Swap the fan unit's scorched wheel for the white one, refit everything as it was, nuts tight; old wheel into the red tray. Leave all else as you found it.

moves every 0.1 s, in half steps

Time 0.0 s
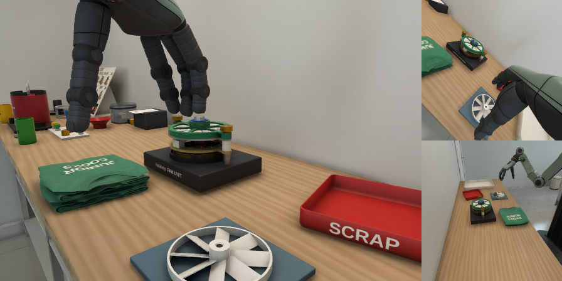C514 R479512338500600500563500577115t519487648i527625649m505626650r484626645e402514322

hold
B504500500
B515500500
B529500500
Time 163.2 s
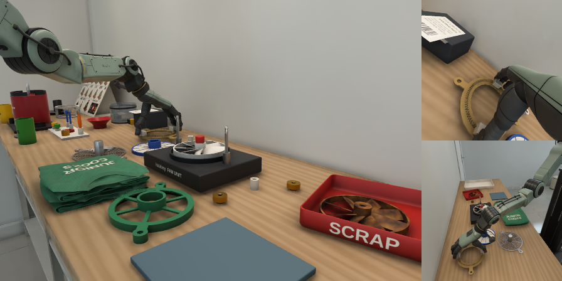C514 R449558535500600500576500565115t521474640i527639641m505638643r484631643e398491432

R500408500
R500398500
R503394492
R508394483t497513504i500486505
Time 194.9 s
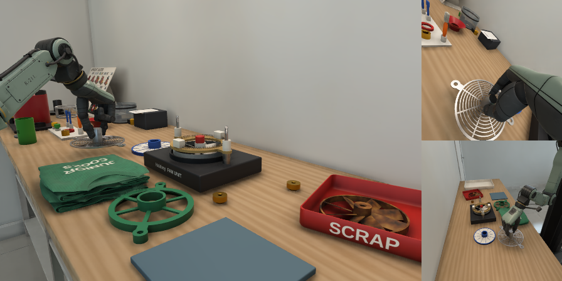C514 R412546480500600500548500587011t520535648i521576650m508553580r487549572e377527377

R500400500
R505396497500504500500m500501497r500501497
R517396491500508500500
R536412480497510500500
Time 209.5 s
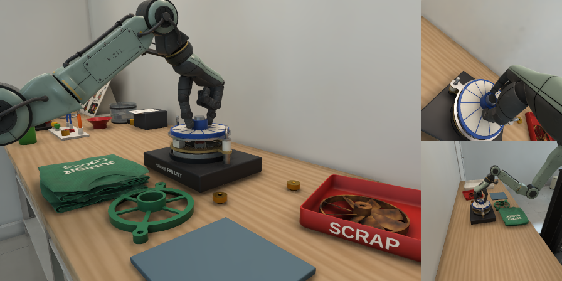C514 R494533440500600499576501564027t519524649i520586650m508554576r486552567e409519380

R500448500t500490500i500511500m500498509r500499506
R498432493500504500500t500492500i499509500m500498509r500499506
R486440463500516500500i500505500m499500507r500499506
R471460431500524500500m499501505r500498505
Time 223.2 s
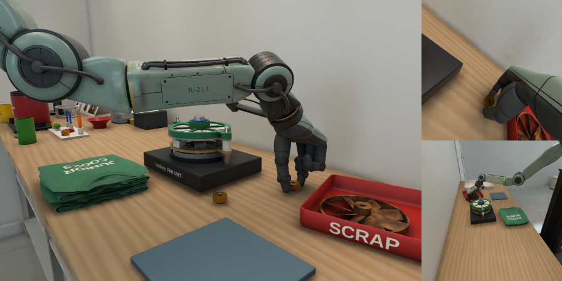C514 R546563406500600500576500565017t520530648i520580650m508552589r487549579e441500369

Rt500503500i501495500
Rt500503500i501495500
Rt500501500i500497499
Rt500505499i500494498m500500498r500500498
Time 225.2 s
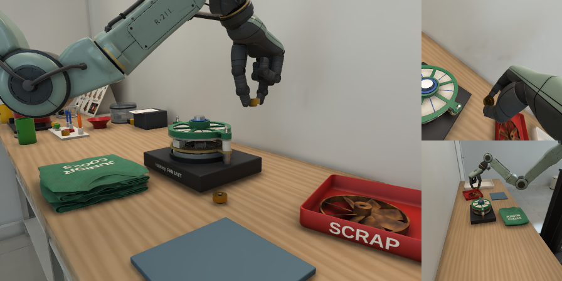C514 R521518416502600500576499564013t519532648i521576650m508554576r487551568e431508374

R427524531
R451542520
R477542510
R493532505500500503500
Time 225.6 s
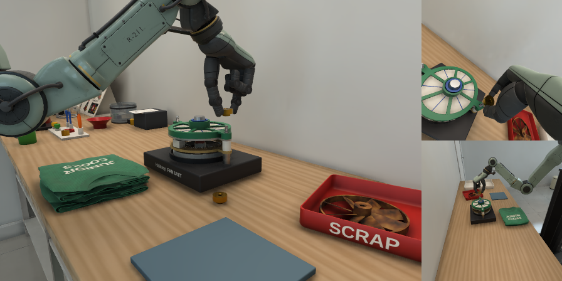C514 R510524421501600500576499565013t519532648i521576650m508554576r487551568e421514374

R499518502
R500504500
hold
hold
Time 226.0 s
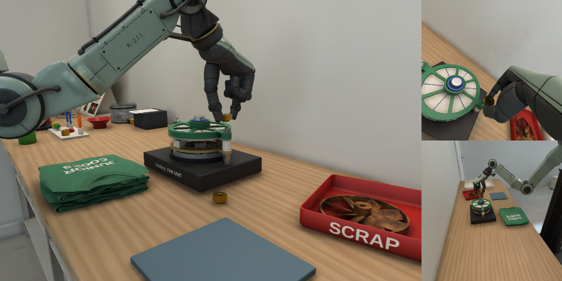C514 R509527421500600500576500565013t519532648i521576650m508554576r487551568e420515374

R500506500
R502512501
R500516503
R499516502
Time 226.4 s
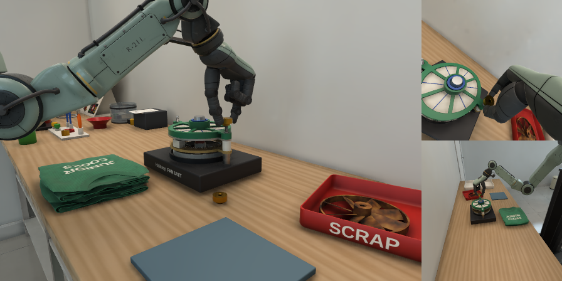C514 R510530421500600500576500565013t519532648i521576650m508554576r487551568e420515374

R500516500
R500514500
R500508500
hold
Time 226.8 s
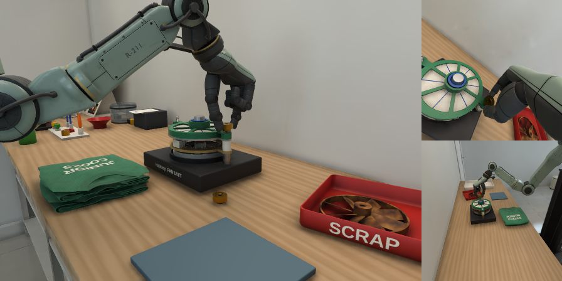C514 R510532421500600500576500565013t519532648i521576650m508554576r487551568e418516374

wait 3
R500500500t501504499i501496499
Rt500501500i500501500
Rt500499500
hold
R500498500t500499500i500501500
R498496496t500499500
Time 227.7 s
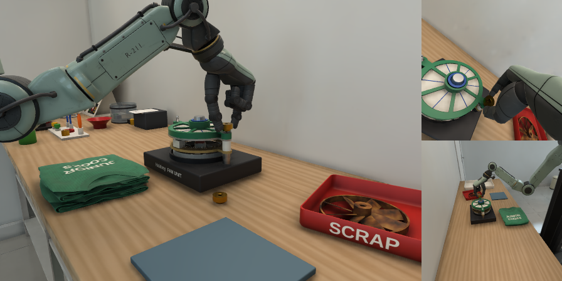C514 R510532421500600500576500565016t519531648i521578650m508554576r487551568e418516373

R495498478t500497500i499503500
R489502459t500498500
R485504458t500499500i500499499
R480504464t500501500i501495499
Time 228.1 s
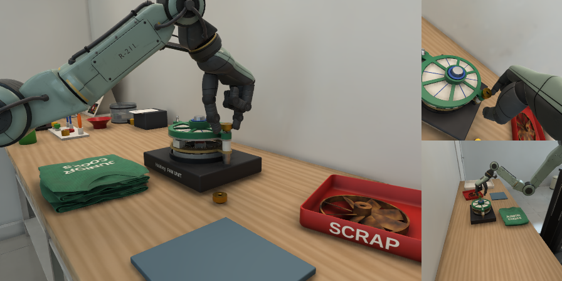C514 R509532415500600500576499564022t519529648i519586651m508554576r487551568e416517370

R473502476i501493499
R467500490i501493499
R465502506m500500501r500500501
R469502516
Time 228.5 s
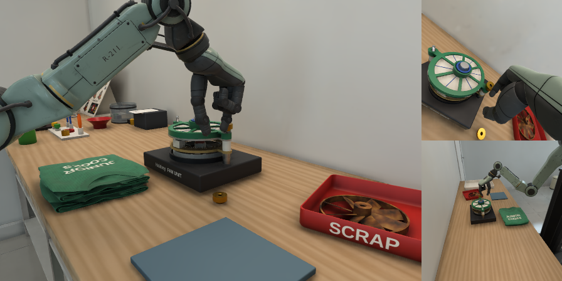C514 R502532411501600500577499564017t519530648i520578649m508554576r487551568e411520368

R477502525
R488500531i500501500
R501500534i500502500
R514500531
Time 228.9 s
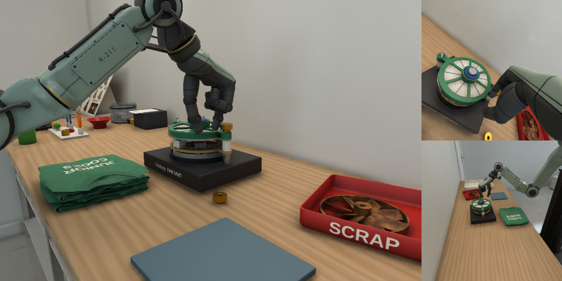C514 R499532417500600500576500565017t519530648i521578649m508554577r487551569e410520371

R524500521i499503501
R531502509i499505501
R535500494
R536500480i498508502
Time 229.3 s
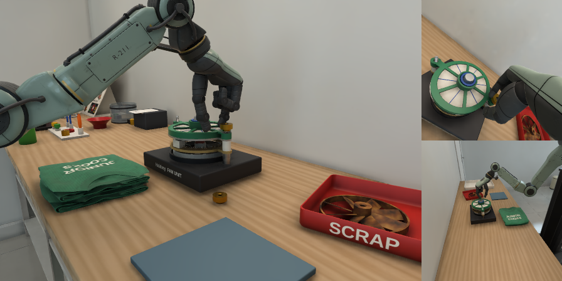C514 R504532422500600500576500565017t519530648i522579649m508554577r487551569e415518373

R530500465
R519502456i498498500
R499502459i499494499
R482500468i500494499
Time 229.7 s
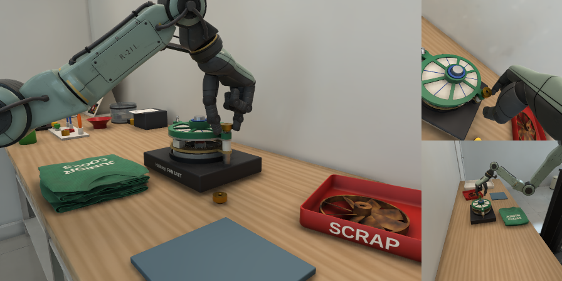C514 R508532414500600500576500565021t519530648i519586651m508554577r487551569e416517370

R474500482i500494499
R469500491i500493498
R466502504
R468500515i499499499
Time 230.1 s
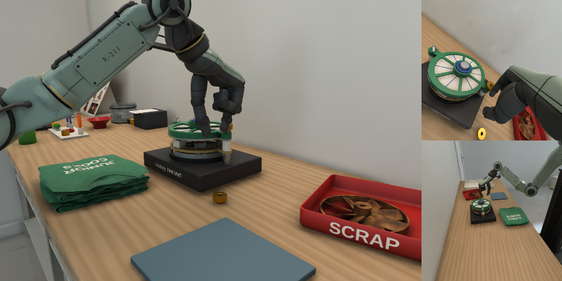C514 R502532411500600500577499564017t519530648i520579649m508554577r487551569e411520369

R477502525i499501500
R490500533i499503501m500500502r500499503
R501500534i499504501m500499503
R513502528i499505501m500499503r500499503
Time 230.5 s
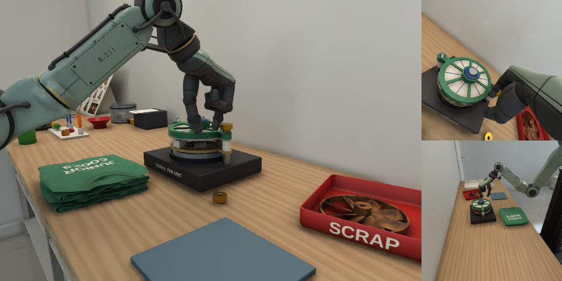C514 R499532417500600500576500565017t519530648i520579649m508554578r487550570e410520371

R525500520i499505501
R533500510i499507501m500500501
R537500496m500500501
R538500481i498507501
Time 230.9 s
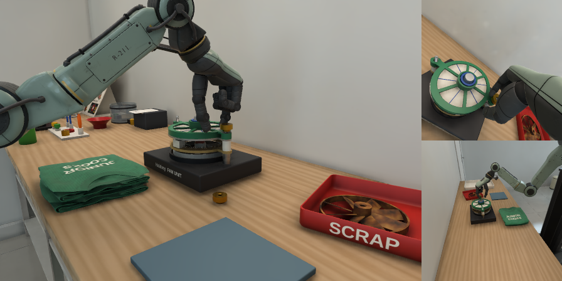C514 R504532421500600500576500565019t519530648i521584650m508553581r487549572e414518373

R529500467
R517500460
R499500463i499496499
R484500469i500495499
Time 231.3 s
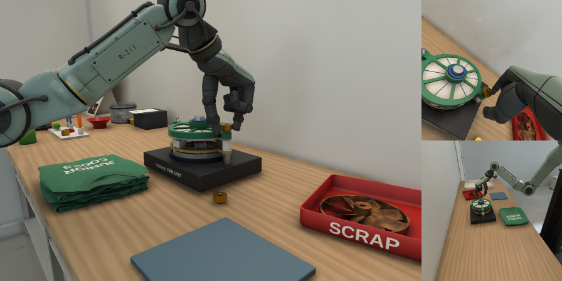C514 R508533414500600500576500565021t519530648i519588651m508553581r487549572e416517370

R475500480i500495499
R470502489i500493499
R466502504i500493499
R468500515m500500501r500500501
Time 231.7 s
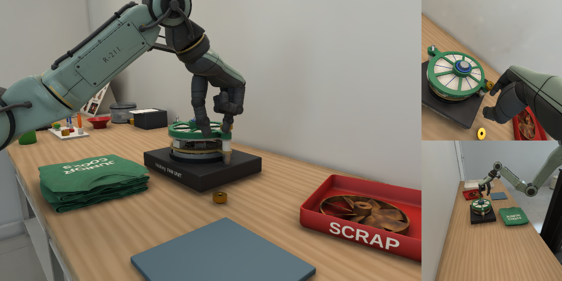C514 R503533411500600500577499564019t519530648i520583650m508553581r487549572e411520368

R475502529
R487502536i499501500
R501500534i499503500
R515500530i499504500
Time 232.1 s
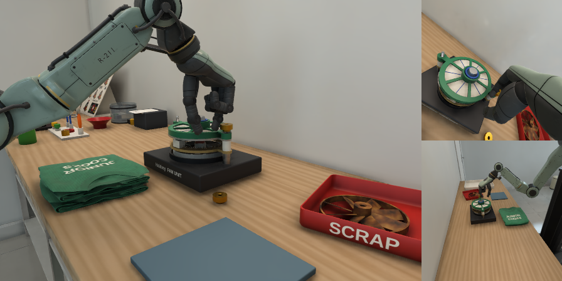C514 R499533418500600500576500565016t519530648i521578649m508552582r487549573e410520371

R525500523
R534500512i498507501
R544500502i498507502
R551498497i498508502
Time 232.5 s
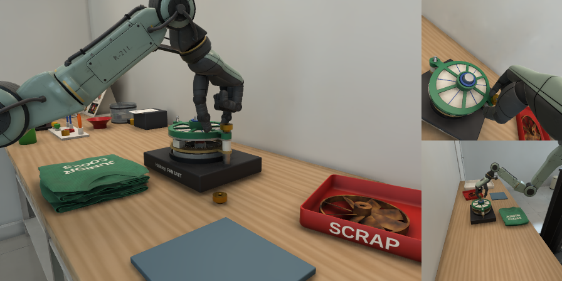C514 R505533422500600500576500565019t519530648i520583650m508553582r487549573e415518373

R535500492
Ri500499500m500500502r500499502
Rt500499500i500497499m500499504r500499504
Rm500499504r500499505
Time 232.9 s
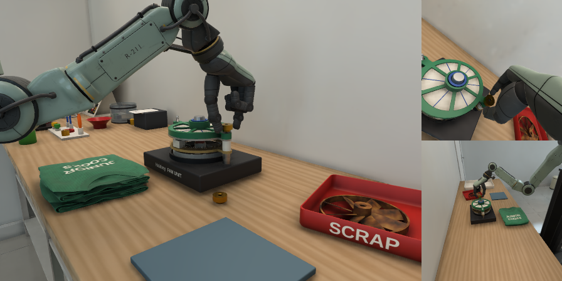C514 R509533421500600500576500565020t519530648i520585650m508552584r487549575e418516373

Rm500499504r500500504
Rm500500503
R503500500
Rm499501502r500500501
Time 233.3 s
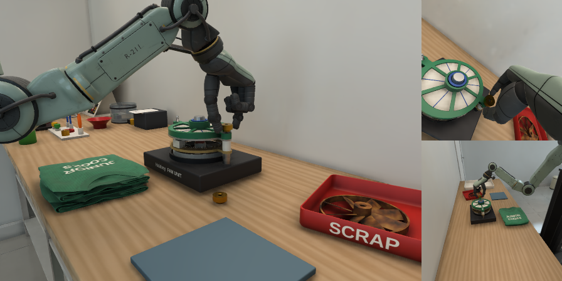C514 R510533421500600500576500565019t519529648i520583650m508551588r487548579e418516373

hold
hold
Rm500501501
hold
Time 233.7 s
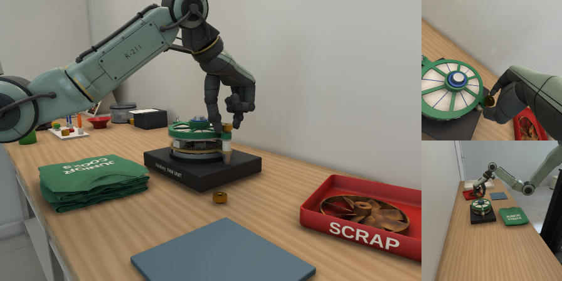C514 R510533421500600500576500565020t519529648i520584650m508552589r487548580e418516373

R497500488
R493500467
R488500457
R484502459i500498500
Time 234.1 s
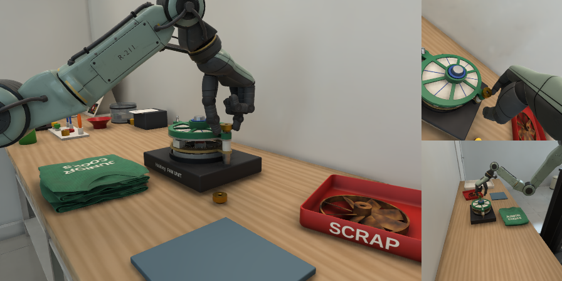C514 R508533414500600500577499564022t519529648i519587650m508553590r487548580e416517371

R475502473
R467500487i500496500
R465500503i500495500
R466500517i500497500
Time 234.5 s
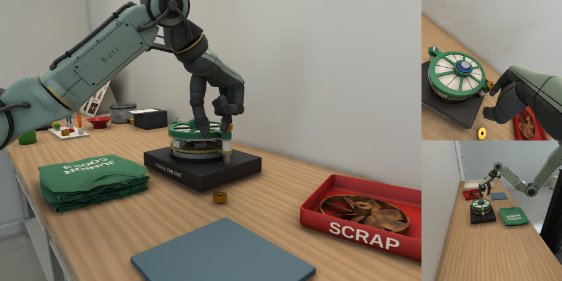C514 R502532411501600500577499564019t519529648i520581650m508552590r487548580e412520368

R475502529i500499500
R487502538i500502500
R502502540
R517502534i499505500
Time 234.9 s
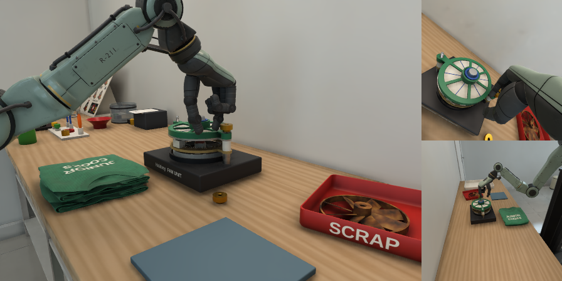C514 R499533418500600500576500565017t519529648i521577649m508553590r487548580e410520371

R528500522i499507501
R538500507i498509501
R540500491i498509501
R538500474i497509501
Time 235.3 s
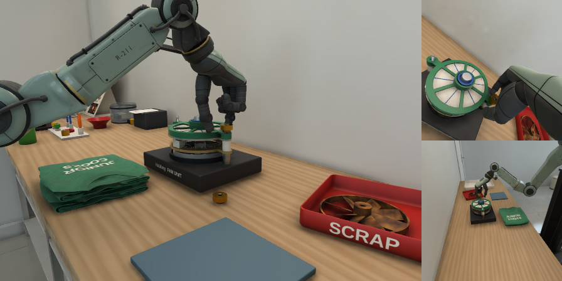C514 R506533420500600500576500565022t519529648i520588650m508553590r487548580e415518373

R527502460
R508500458i498497500
R490498467i499496500
R476498479i500495500
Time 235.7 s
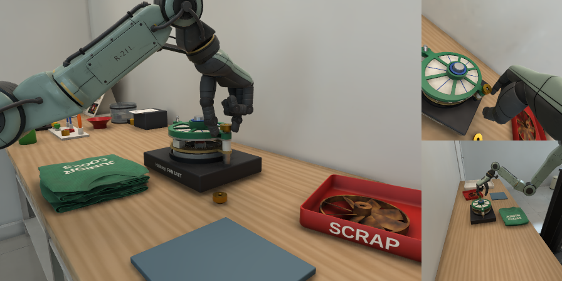C514 R507533412500600500576500565022t519529648i519588651m508552590r487548580e416518370

R470500489
R466502501i501493499
R466502517i501493499
R470502532i501495499
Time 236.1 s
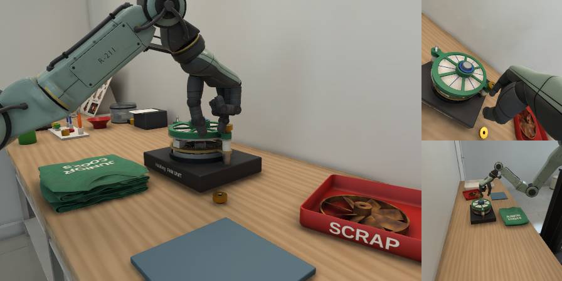C514 R500533412500600501577499564018t519529648i520580650m508552590r487548580e410520368

R483502540
R503504541
R519502530i499503500
R528500519i499505501
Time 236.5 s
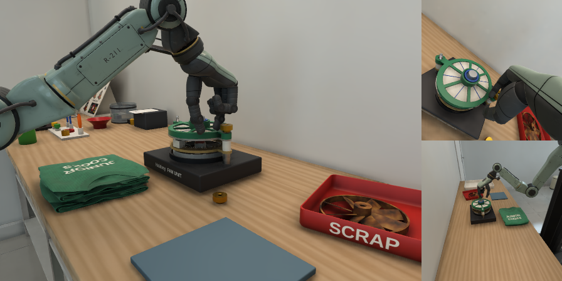C514 R500533419500600500576500565016t519529648i521576649m508552590r487548580e411520372

R536500506i498508501
R540500491i497509501
R538500474i497510501
R526500457i497504500
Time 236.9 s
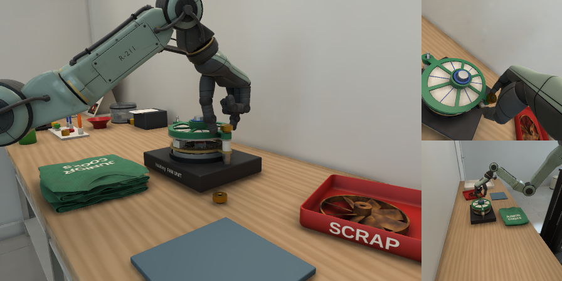C514 R508533418500600500576500565023t519529648i519589650m508553590r487548580e416517372

R508498455
R489498466i499497500
R476500479i500496500
R469502488i500495500
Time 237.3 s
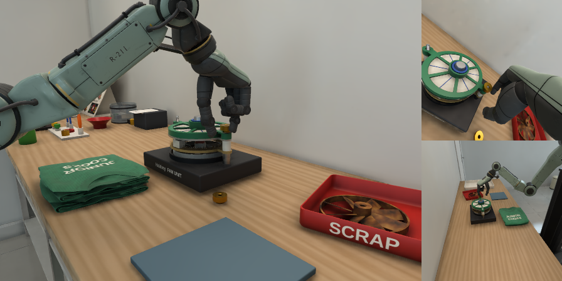C514 R505533411500600500577499564023t519529648i519589650m508553590r487548580e414519369

R466502501i501493500
R466500517i501493499
R471502533i500495499
R485502542i500499500
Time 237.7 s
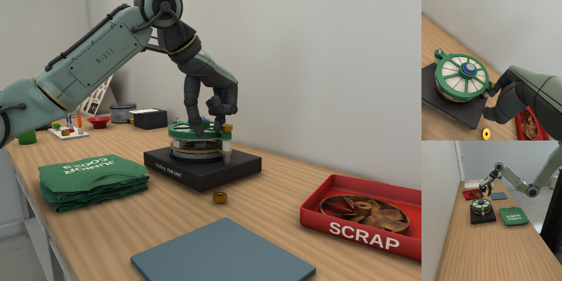C514 R499533415500600500577499564018t519529648i520579649m508552590r487548580e409521369

R502504540i499502501
R519502530i499503501
R528500519i499506501
R536498506i498508501
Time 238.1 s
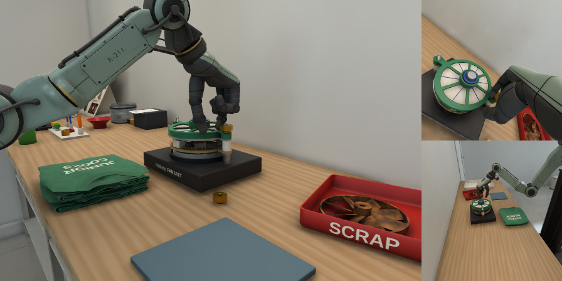C514 R502533421500600500576500565017t519529648i521577649m508553590r487548580e412519372

R539500490i498509501
R539500473i497510501
R528502458i498503500
R509500456i499498499
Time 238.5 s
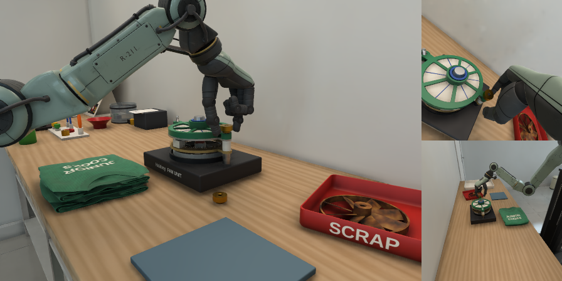C514 R509534415500600500576500565022t519529648i519588651m508553590r487548580e416517371

R489498466i499497499
R475498477i500496499
R467500487i500496500
R461502495
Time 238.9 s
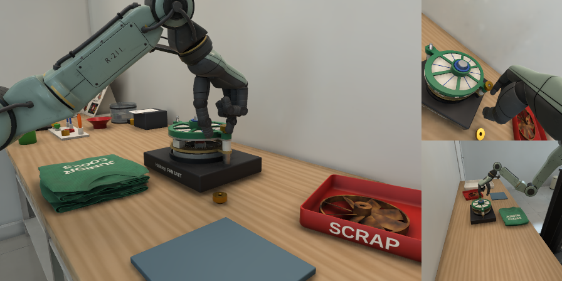C514 R504533410500600500577499564021t519529648i519586650m508553590r487548580e413519368

R460502512i500495500
R466502534i500496500
R482500545i500498500
R502500545i500500499
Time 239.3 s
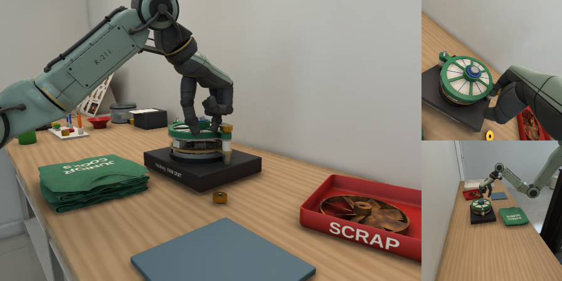C514 R498533417500600500576500564019t519529648i520582650m508552590r487548580e408521370

R523500536i500501500
R536500526
R544498512
R549498496
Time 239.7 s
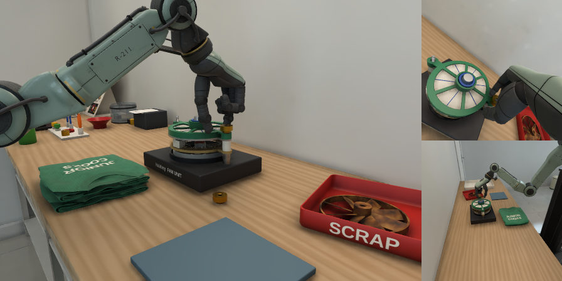C514 R506533422500600500576500565020t519529648i520583650m508553590r487548580e414518373

R540498488i499501500
R519498492
hold
hold
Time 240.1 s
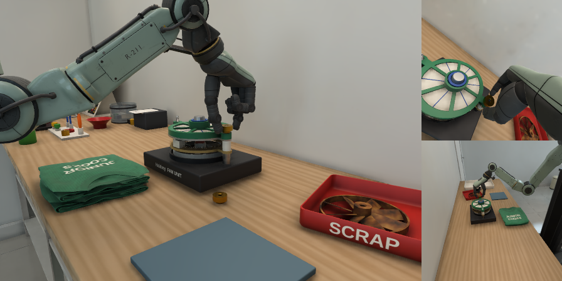C514 R510533421500600500576500565020t519529648i520583650m508553590r487548580e418516373

hold
hold
R497500478
R492500458
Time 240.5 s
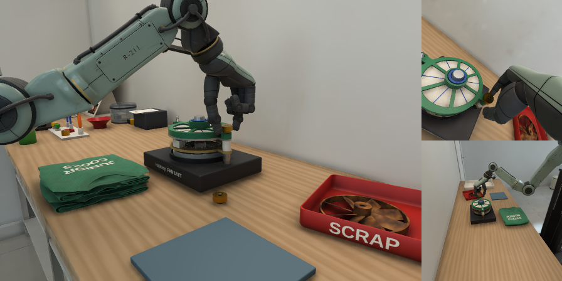C514 R509533418500600500576500565021t519529648i520584650m508553590r487548580e417516372

R488500457
R482502465i500498499
R475500480i500496499
R469500491
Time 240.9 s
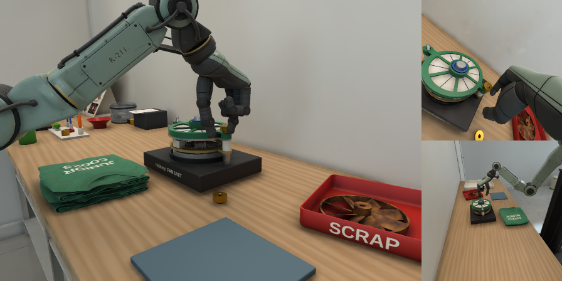C514 R505533411500600500577499564020t519529648i520584650m508553590r487548580e414519369

R466500504i500498500
R468502518
R476502530i500499500
R487502536
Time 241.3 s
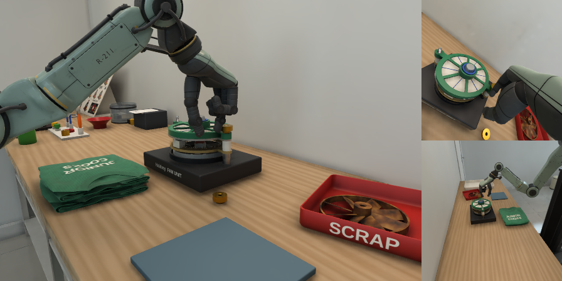C514 R499533414500600500577499564018t519529648i520579649m508553590r487548580e409521369

R500502538i499503500
R514502534i499505501
R527502524i499507501
R536500513i499508501
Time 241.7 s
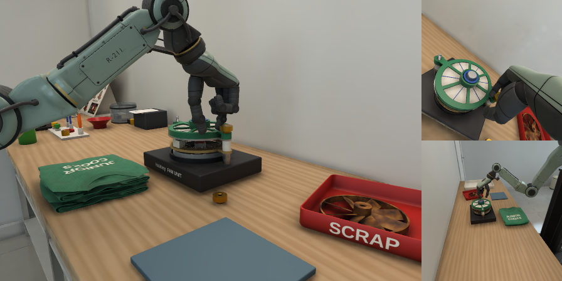C514 R502533421500600500576500565017t519529648i521578649m508553590r487548580e412519372

R546500503i498509501
R552500495i497509501
R536500493i498505501
Ri500499500
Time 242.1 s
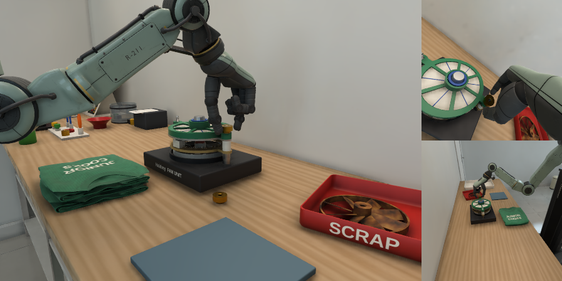C514 R510534420499600500576500565022t519529648i519588651m508553590r487548580e418516373

Ri500496500
hold
Ri500497500
hold
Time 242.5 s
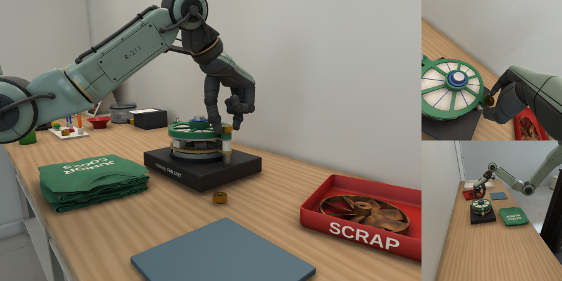C514 R510533421500600500576500565020t519529648i520584650m508552590r487548580e418516373

Rt501502501i501495500
Rt500504501i501493500
Rt500504500i501493500
Rt500506500i501493500
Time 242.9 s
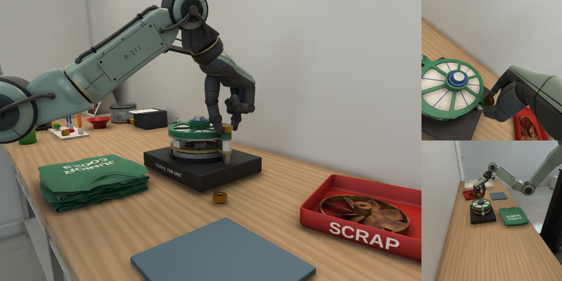C514 R510533421500600500576500565015t519532649i521579651m508553590r487548580e418516373

Rt500502499i500497499
Rt501505499i501494498m500500499r500500499
Rt501509498i501491497m500499496r500500496
hold
Rm500500496r500500496
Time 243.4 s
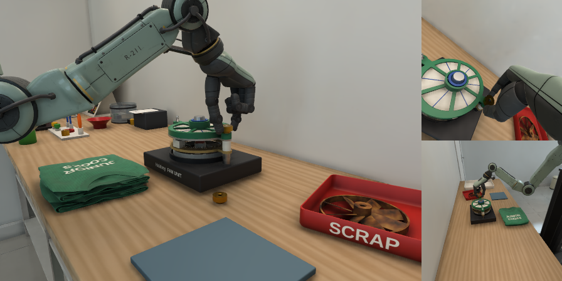C514 R510533421500600500576500565013t519533649i521577650m508552587r487549576e418516373

Rm500500496r500500497
Rm500500496r500500497
Rm500500496r500501497
hold
